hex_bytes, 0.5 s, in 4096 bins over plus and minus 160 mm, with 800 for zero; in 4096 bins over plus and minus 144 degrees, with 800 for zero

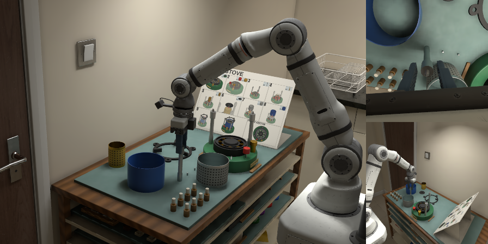R 25 674 1478, 0 100 1, 32 -1 95, 36. Base. Camera 815, 2 36 93, 100 -5 0

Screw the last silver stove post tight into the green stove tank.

8057FF81080480080BE38800800800
